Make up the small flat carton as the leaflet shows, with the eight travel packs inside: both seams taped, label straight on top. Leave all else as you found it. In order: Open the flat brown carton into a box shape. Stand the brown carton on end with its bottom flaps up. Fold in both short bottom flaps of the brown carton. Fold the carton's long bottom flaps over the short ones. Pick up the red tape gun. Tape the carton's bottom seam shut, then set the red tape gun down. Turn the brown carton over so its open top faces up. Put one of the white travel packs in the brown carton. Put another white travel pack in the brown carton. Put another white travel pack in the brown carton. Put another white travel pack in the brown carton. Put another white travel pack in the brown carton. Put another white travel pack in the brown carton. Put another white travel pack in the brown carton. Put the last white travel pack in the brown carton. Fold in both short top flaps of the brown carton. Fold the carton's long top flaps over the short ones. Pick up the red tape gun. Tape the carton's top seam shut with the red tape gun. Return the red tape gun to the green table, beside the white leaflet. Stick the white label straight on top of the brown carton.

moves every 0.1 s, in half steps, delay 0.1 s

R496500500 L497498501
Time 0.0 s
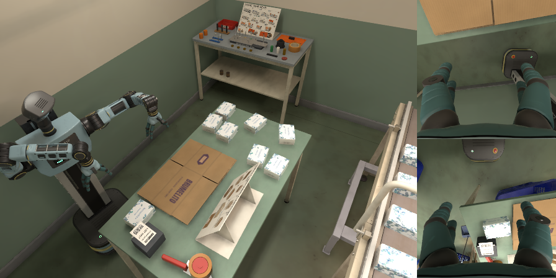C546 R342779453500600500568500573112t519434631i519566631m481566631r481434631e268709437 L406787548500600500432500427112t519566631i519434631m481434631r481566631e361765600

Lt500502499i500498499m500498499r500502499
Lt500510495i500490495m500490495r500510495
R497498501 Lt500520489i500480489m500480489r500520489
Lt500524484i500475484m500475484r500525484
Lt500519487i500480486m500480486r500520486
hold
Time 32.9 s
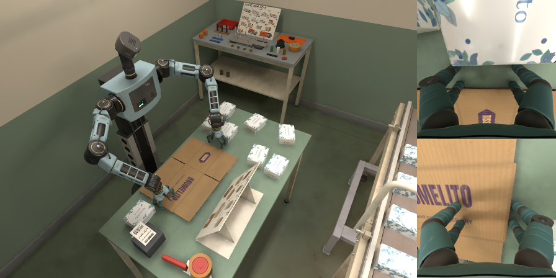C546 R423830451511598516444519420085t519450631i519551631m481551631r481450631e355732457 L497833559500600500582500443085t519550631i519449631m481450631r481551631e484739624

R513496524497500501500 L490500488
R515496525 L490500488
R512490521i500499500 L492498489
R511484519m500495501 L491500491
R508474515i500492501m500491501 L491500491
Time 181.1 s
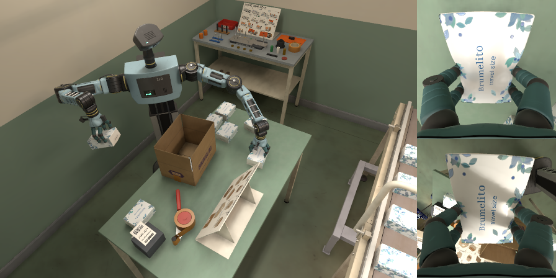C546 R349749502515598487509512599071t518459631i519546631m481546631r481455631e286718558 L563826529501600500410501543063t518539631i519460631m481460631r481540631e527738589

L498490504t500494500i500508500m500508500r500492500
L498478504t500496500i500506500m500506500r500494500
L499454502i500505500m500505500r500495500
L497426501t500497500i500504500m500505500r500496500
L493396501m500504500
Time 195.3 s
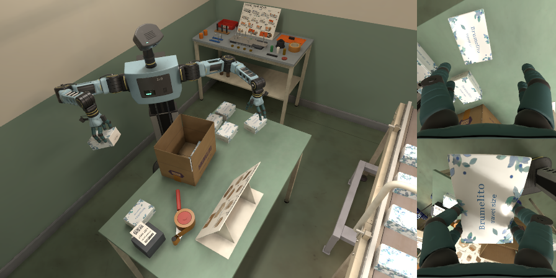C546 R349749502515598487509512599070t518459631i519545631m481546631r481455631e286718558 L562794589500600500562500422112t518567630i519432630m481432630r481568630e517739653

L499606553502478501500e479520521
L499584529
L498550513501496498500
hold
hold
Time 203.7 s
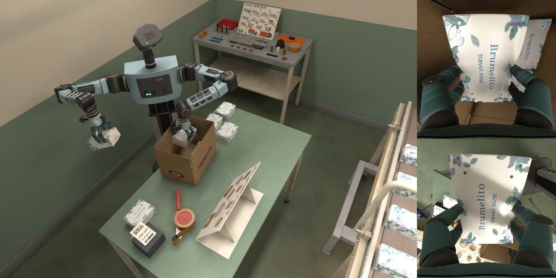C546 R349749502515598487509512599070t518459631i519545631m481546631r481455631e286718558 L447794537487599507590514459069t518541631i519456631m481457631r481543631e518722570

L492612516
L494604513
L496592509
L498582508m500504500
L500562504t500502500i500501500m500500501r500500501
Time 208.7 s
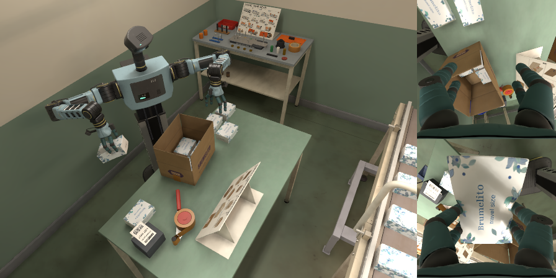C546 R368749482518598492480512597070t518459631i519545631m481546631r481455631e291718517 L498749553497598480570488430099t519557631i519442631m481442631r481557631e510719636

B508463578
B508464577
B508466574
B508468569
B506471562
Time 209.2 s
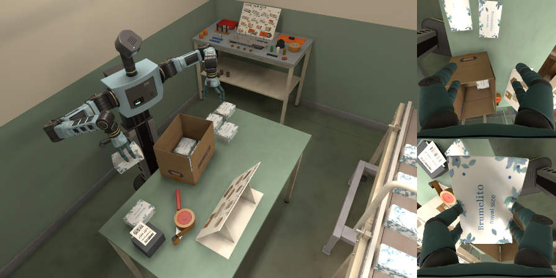C546 R392749467520598498450512586070t518459631i519545631m481546631r481455631e311718474 L494749575503598480589488455099t519557631i519442631m481442631r481557631e478719660

B505474554
B504479545
B503484535
B502489523
B501494512
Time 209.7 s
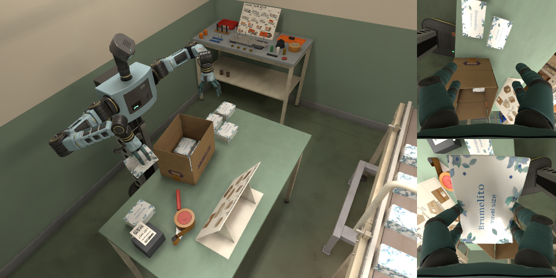C546 R407749462520598501437512577070t518459631i519545631m481546631r481455631e323718459 L490749586507598481595488471099t519557631i519442631m481442631r481557631e462719666

hold
hold
hold
hold
hold
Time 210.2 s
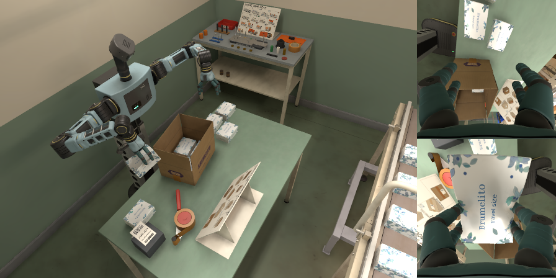C546 R409749463520598501435512575070t518459631i519545631m481546631r481455631e325718456 L489749588507598481595488473099t519557631i519442631m481442631r481557631e460719667

hold
R522494537500492504500 L512530530504504500500t500507500i500493500m500493500r500507500
R547488577502486510500 L528564561506510501500t500511499i500490499m500490499r500511499
R567486609502480514500 L540590586510512503500i500491499m500491499r500509499
R576486622501478516500 L546602598512514503500
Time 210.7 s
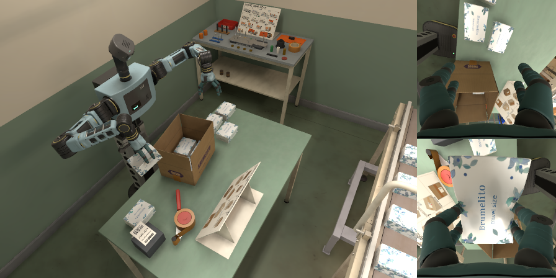C546 R413748468517598503432510573070t518459631i519545631m481546631r481455631e333715455 L491754593506598483595489469112t519566631i519435631m481435631r481565631e457722670

R576488626501478516500e632448504 L547604601512514503500
R572490626502478514500 L545604600513514502500
R570492626503480512500 L544602597513514502500
R567494626503480512500 L544602597513516500500
R569498627503482512500 L544604597513516500500
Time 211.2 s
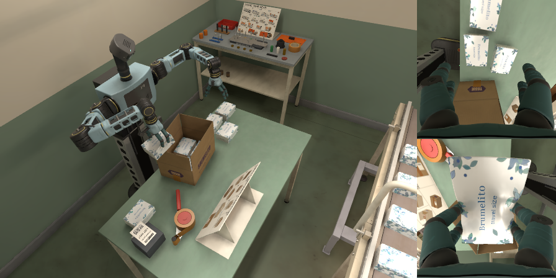C546 R428747493506600505422502562070t518459631i519545631m481546631r481455631e360706458 L501775612502599490591494460112t519568630i519432630m481432630r481568630e450726676

R568504629503482512500 L544604597513516500500
R566510628501482512500 L545606595513514502500
R564516629502482510500e621488577 L541608589513514502500
R562520628502482510500e613490587 L529618568509510500500
R562524628504482511500 L518620545
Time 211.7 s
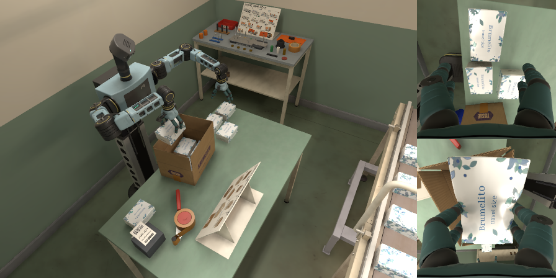C546 R441748518496600505415493552070t518459631i519545631m481546631r481455631e385702471 L510796630499600498587500450112t519568630i519432630m481432630r481568630e450728676

R562524628504482511500 L506590523
R559524620502482510500 L502552510
R541518589
R519510552501492503500 L496504498501500498500
hold
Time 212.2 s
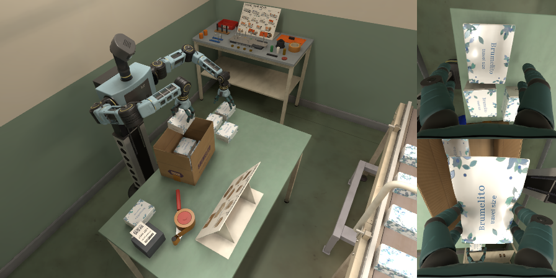C546 R453752540487599505410486542070t518459631i519545631m481546631r481455631e401703489 L512810635500600499586500449112t519568630i519432630m481432630r481568630e452729675

R498500504
L496498498
R498498499501500498500
hold
R497498501
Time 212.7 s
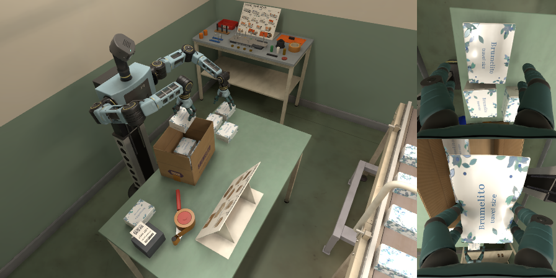C546 R453753542487599506410486541070t518459631i519545631m481546631r481455631e401703489 L512810634500600500586500449112t519568630i519432630m481432630r481568630e452729675

hold
hold
hold
hold
hold
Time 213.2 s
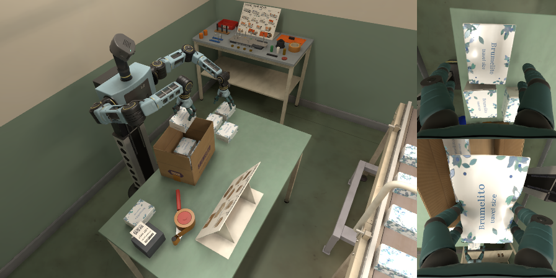C546 R453753542488599506410486541070t518459631i519545631m481546631r481455631e401703489 L512810635500600500586500449112t519568630i519432630m481432630r481568630e452729675

R492544507 L499530497
R488588514 L498562495500502500500
R486626520 L499582493
R485638522 L499582493501504498500t500493501i500506501m500507501r500494501
R482640523 L500560496t500487501i500512501m500513501r500488501
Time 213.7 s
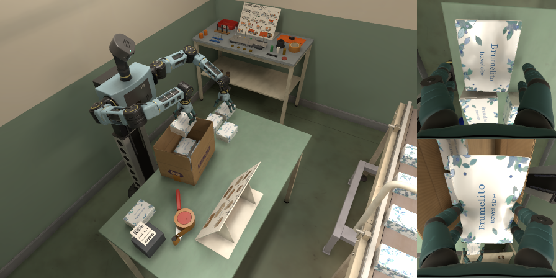C546 R452769544487599505410486541070t518459631i519545631m481546631r481455631e403710489 L512821634499600500585500448112t519567630i519433630m481433630r481567630e456730671

R481636522 L496536498t500488501i500512501
R480626519 L496516500t500488500i500512500m500512500r500488500
R483618516 Lt500489500i500512500m500511500r500489500
R486608511 Lt500489500i500512500m500512500r500489500
R490600506 Lt500499500i500503500m500503500r500497500
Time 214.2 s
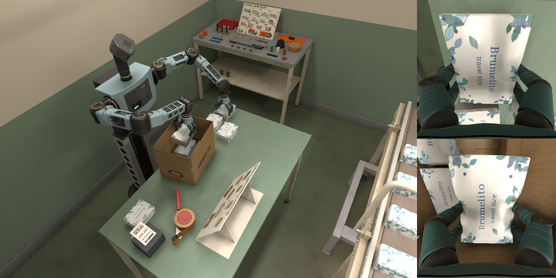C546 R449792548487599505410486541070t518459631i519545631m481546631r481455631e406719489 L512826634500600500585500447086t519550631i519448631m481448631r481552631e457731670

R494586504 L498498499t500495500i500509501m500509501r500491501
R496572503 Lt500490500i500515501m500515501r500485501
R498552499t500498500i500500501m500500501r500500501 Li500517501m500518501r500483501
R499532497t500488501i500509501m500508501r500491501 Lt500490500i500515500m500516500r500485500
R504514497t500482500i500514500m500513500r500486500 Lt500490500i500515499m500515499r500485499
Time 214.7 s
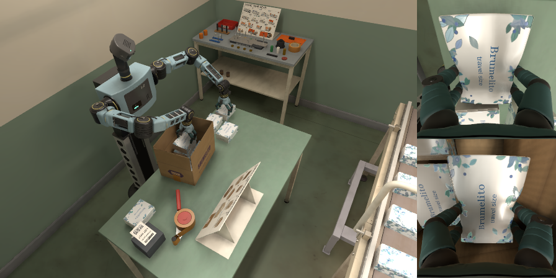C546 R449808549487599506410486541074t518457631i519547631m481547631r481454631e407728492 L512826634500600500585500447072t518544631i519456632m481456632r481544632e457731670

R504502495t500484499i500513500m500512500r500487499 Lt500490500i500514499m500514499r500486499
R506488496t500491499r500491499 L498496499
R504472495t500497499i500507499r500496499 L496494498i500509499m500510499r500490499
R505448494m500504500r500499500 L496484500t500495499i500507499m500508499r500493499
R505424489499500497500m500502500 L496470500t500496500i500505500m500506500r500495500
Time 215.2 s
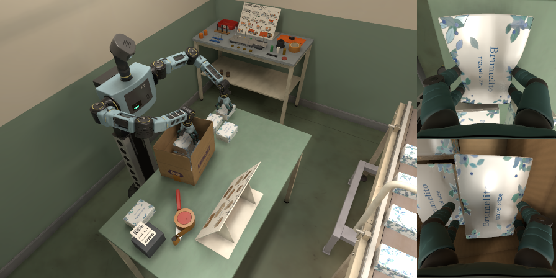C546 R451807548488599506410486541105t518439631i519560632m481560631r481440631e407728492 L512826634500600500585500447064t518539631i519460631m481460631r481540631e457731670

R505398480498500495500i500502499m500499500 L497442501t500497500i500505500m500505500r500496500
R503376475495500491500i500499500 L497414496t500497500i500504500m500504500r500496500
R499362470495498488500i500498500 L491390487t500497500i500504500m500504500r500496500
R497356470495498488500 L485378472m500504500r500496500
R495358464493500488500 L474382449501498503500t500497500i500504500
